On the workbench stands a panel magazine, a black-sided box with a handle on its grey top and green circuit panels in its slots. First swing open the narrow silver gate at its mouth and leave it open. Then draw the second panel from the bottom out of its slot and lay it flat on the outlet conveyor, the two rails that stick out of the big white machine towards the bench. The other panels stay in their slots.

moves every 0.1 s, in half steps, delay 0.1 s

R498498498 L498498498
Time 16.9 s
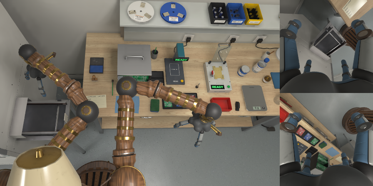C568 R599808325500600500400500497195t500390679i609500679m500609679r391500679e499742354 L377809397500600500600500503195t500610679i610500679m500390679r390500679e452754326

R512498505498504496500t500506500i494500500m500494500r506500500
R535496518497510490500t500512500i489500500m500489500r511500500
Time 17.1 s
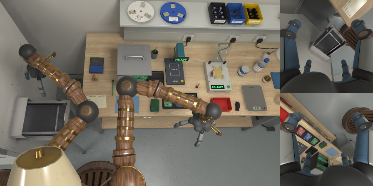C568 R600808326501600499400501498195t500392679i608500679m500608679r392500679e500742354 L378809397500600500600500503195t500610679i610500679m500390679r390500679e452754326

R558492534495516482500t500511500i489500500m500489500r511500500
R575490547493520476500t500508500i489500500m500489500r511500500
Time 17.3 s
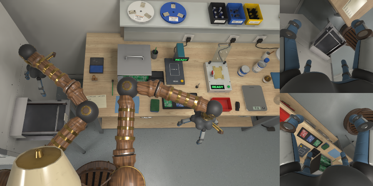C568 R607807330507600497400507504178t500401679i599500679m500599679r401500679e501746355 L377809397500600500600500503195t500610679i610500679m500390679r390500679e452754326

R579488553492520471500t500505500i489500500m500489500r511500500
R577484553490518467500t500505500i489500500m500489500r511500500 L496500496
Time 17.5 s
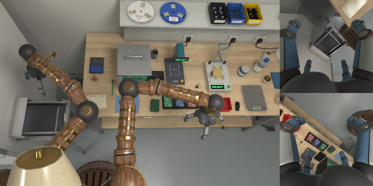C568 R617806336516598492402517512168t500405679i592500679m500592679r408500679e503751355 L378809397500600500600500503195t500610679i610500679m500390679r390500679e452754326

R569482552492514465500t500506500i489500500m500489500r511500500
R559480552492510463500t500507500i489500500m500489500r511500500
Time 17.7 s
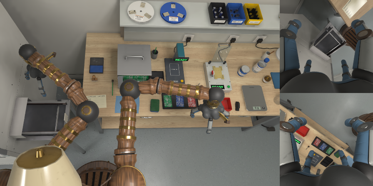C568 R625804342528595487406530517157t500409679i586500679m500586679r414500679e503757356 L377809397500600500600500503195t500610679i610500679m500390679r390500679e452755326

R551480549492508463500t500508500i489500500m500489500r511500500
R543482547492504463500t500508500i489500500m500489500r511500500
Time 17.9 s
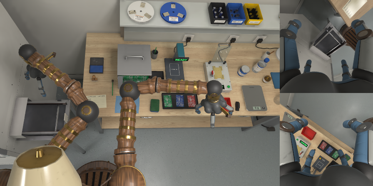C568 R632802347539590483411542518146t500414679i579500679m500579679r421500679e503763357 L377809397500600500600500503195t500610679i610500679m500390679r390500679e452755326

R536486542490500461500t500509500i489500500m500489500r511500500
R526488540490498461500t500509500i489500500m500489500r511500500
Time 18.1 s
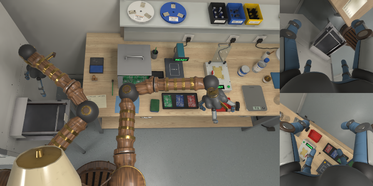C568 R636801352551583479418555517133t500419679i572500679m500572679r428500679e500770357 L377809397500600500600500503195t500610679i610500679m500390679r390500679e452755326

R516490535492494461500t500509500i488500500m500488500r512500500
R510492531494492462500t500509500i488500500m500488500r512500500
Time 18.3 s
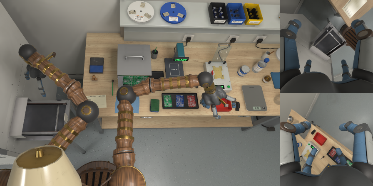C568 R639800356563575477426566514121t500425679i565500679m500565679r435500679e497778356 L377809397500600500600500503195t500610679i610500679m500390679r390500679e453755326

R502494528494490464500t500510500i488500500m500488500r512500500
R499496524492486465500t500511500i487500500m500487500r513500500
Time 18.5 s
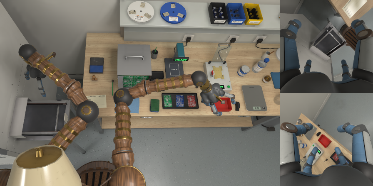C568 R640799360573565478435576510107t500431679i558500679m500558679r442500679e492786355 L377809397500600500600500503195t500610679i610500679m500390679r390500679e453755326

R493500520492484465500t500512500i487500500m500487500r513500500
R487500517494484466500t500513500i487500500m500487500r513500500e460596470
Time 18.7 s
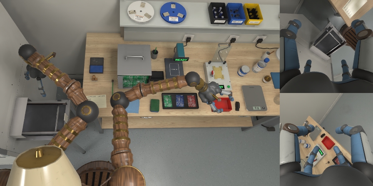C568 R640799363582554481445584504092t500439679i550500679m500550679r450500679e487795352 L377809397500600500600500503195t500610679i610500679m500390679r390500679e453755326

R483500517494482468500t500513499i487500499m500487499r513500499e462596464
R481502515494480470500t500513499i494500499m500494499r506500499
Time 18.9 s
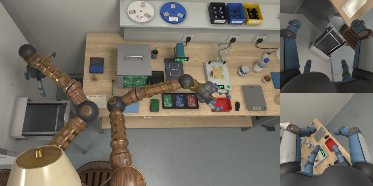C568 R639799365589544486456590498075t500447679i542500679m500542679r458500679e483806349 L377809397500600500600500503195t500610679i610500679m500390679r390500679e453755326

R477504513494478470500t500513500i494500500m500494500r506500500
R471504510494478470500t500512500i497500500m500497500r503500500
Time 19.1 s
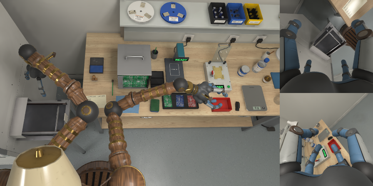C568 R637799367594533492467594493064t500456679i539500679m500539679r461500679e478815344 L377809397500600500600500503195t500610679i610500679m500390679r390500679e453755326

R469504512496476472500t500503499i492500498m500492498r508500498
R467506512496474474500t500511494i479500491m500479491r521500491
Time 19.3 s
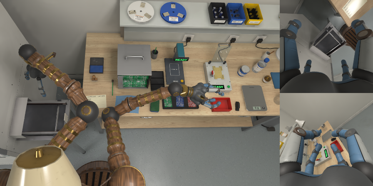C568 R634799369597522501478597489055t500461679i536500678m500536678r464500679e474824338 L377809397500600500600500503195t500610679i610500679m500390679r390500679e453755326

R463506510494474474500t500502499i497500499m500497499r503500499
R461506510494474474500t500509498i493500497m500493497r508500497
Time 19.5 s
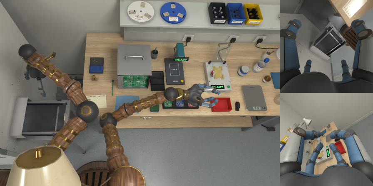C568 R630800371599513510489598485039t500466675i525500674m500525674r475500674e472834330 L377809397500600500600500503195t500610679i610500679m500390679r390500679e453755326

R457508509495472476500t500511497i489500495m500489495r511500495
R455508509495470478500t500495502i509500503m500509503r491500503
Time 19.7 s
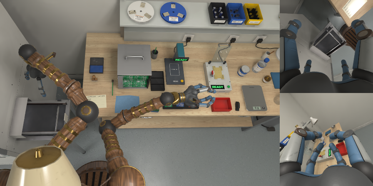C568 R625800373598504520500598482032t500471675i523500673m500523673r477500673e471845320 L377809397500600500600500503195t500610679i610500679m500390679r390500679e453755326

R453508509495470480500t500492504i514500506m500514506e518588403
R453510509495472482500i515500506m500515506r485500506e524578403
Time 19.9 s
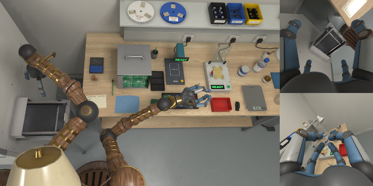C568 R620801375595496531510598481046t500465677i531500677m500531677r470500676e473855309 L377809397500600500600500503195t500610679i610500679m500390679r390500679e453755326

R451512509495472482500e536576396
R447514509495470484500
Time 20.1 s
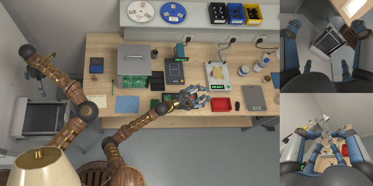C568 R615802376591491541519596480053t500463679i536500679m500536679r464500678e477864298 L377809397500600500600500503195t500610679i610500679m500390679r390500679e453755326

R447514509495470486500
R445516509495472486500
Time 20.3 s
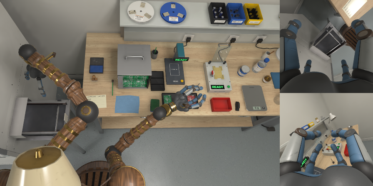C568 R609804378585486551527594481054t500463679i536500679m500536679r464500679e484871284 L377809397500600500600500503195t500610679i610500679m500390679r390500679e452755326

R443518509495472486500
R447518507495472490500
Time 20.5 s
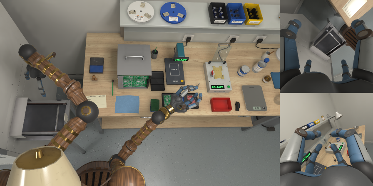C568 R602806379578483560534592482054t500463679i536500679m500536679r464500679e491876271 L377809397500600500600500503195t500610679i610500679m500390679r390500679e452755326

R454518505494476492500
R454518503496478492500
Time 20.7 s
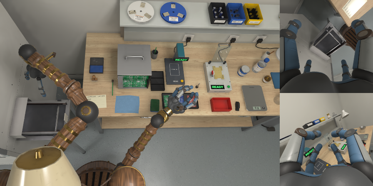C568 R597807380572482567539591484054t500463679i536500679m500536679r464500679e500879260 L377809397500600500600500503195t500610679i610500679m500390679r390500679e452755326

R456518503496480492500e592504409
R460516502496480494500e589496419
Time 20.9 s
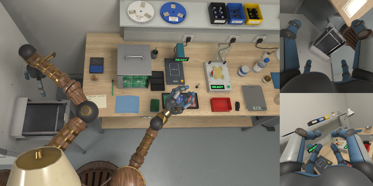C568 R592810381566480573543589486054t500463679i536500679m500536679r464500679e510879249 L377809397500600500600500503195t500610679i610500679m500390679r390500679e452755326

R460514500496480494500e574490432
R458516499496482494500e562488440
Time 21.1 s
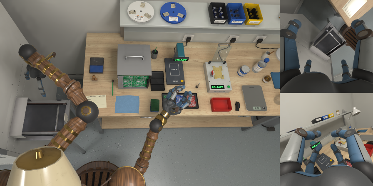C568 R588811382560480578546588488054t500463679i536500679m500536679r464500679e519878241 L378809397500600500600500503195t500610679i610500679m500390679r390500679e452755326

R444522501494476494500e564482434
R428532502494468492500e571476422
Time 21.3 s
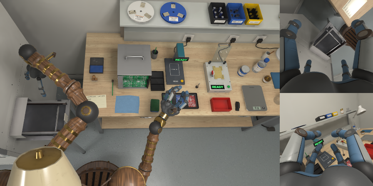C568 R582814383552480583549587490054t500463679i536500679m500536679r464500679e526876234 L377809397500600500600500503195t500610679i610500679m500390679r390500679e452755326

R420540497495466490500e573468420
R416542497492464492500e587458425
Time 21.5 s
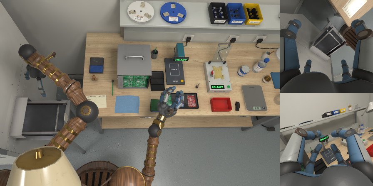C568 R573818383541480589553585495054t500463679i536500679m500536679r464500679e533873225 L377809397500600500600500503195t500610679i610500679m500390679r390500679e452755326

R412544497492462492500e600448434 L498498498
R412546495492462492500e599442446
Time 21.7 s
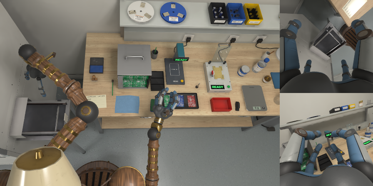C568 R563823383528482594556583500054t500463679i536500679m500536679r464500679e543868217 L377809397500600500600500503195t500610679i610500679m500390679r390500679e452755326

R412550495494464492500e577450461
R410554495495464490500e556462473
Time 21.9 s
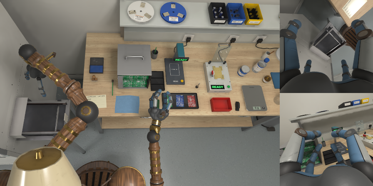C568 R553829383514483598558582506054t500463679i536500679m500536679r464500679e551862212 L378809397500600500600500503195t500610679i610500679m500390679r390500679e452755326

R410558495495462490500e545470485
R414558495494462492500
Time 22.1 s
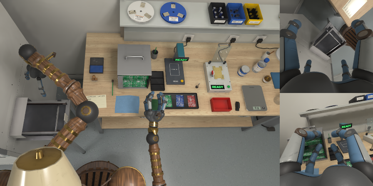C568 R543836382500485599560579512054t500463679i536500679m500536679r464500679e554860210 L377809397500600500600500503195t500610679i610500679m500390679r390500679e452755326

R414560499495462490500
R416560505497464488500
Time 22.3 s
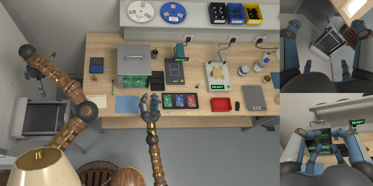C568 R533842382486487598560578519054t500463679i536500679m500536679r464500679e557858210 L377809397500600500600500503195t500610679i610500679m500390679r390500679e452755326

R419560515495464488500
R420558523493464488500
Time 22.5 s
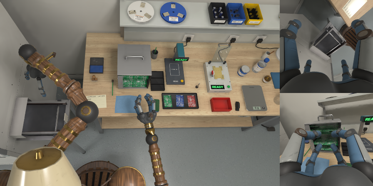C568 R523849384473489596561575526054t500463679i536500679m500536679r464500679e560857213 L377809397500600500600500503195t500610679i610500679m500390679r390500679e452755326

R428550532491468485500
R436540536489472485500e579462589
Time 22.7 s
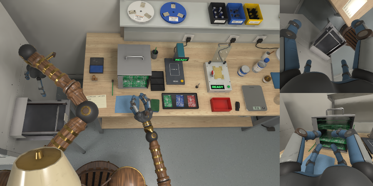C568 R515856387461494592561573531054t500463679i536500679m500536679r464500679e567855221 L377809397500600500600500503195t500610679i610500679m500390679r390500679e452755326

R448530533489476487500e573458587
R460522524489482489500e564456576
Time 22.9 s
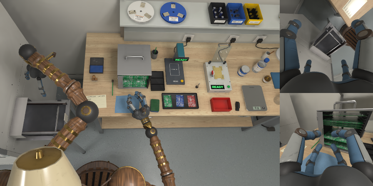C568 R509860391452500588561571534054t500463679i536500679m500536679r464500679e575851230 L378809397500600500600500503195t500610679i610500679m500390679r390500679e452755326

R473512514492488494500e549462557
R488504507496494496500e528476536
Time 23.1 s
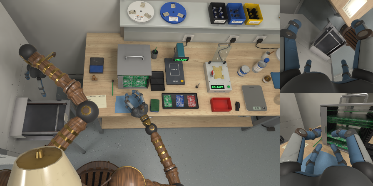C568 R506862393448504585562571535054t500463679i536500679m500536679r464500679e580846236 L377809397500600500600500503195t500610679i610500679m500390679r390500679e452755326

R494500502
hold
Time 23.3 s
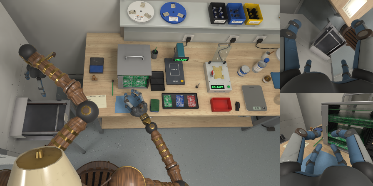C568 R505862393447505585562570535054t500463679i536500679m500536679r464500679e582845238 L377809397500600500600500503195t500610679i610500679m500390679r390500679e452755326

hold
hold
hold
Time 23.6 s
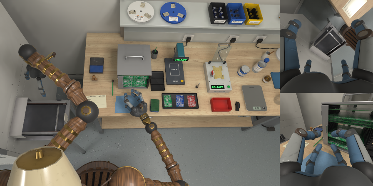C568 R505862393447505585562571534054t500463679i536500679m500536679r464500679e582845238 L377809397500600500600500503195t500610679i610500679m500390679r390500679e452755326

hold
R496496496
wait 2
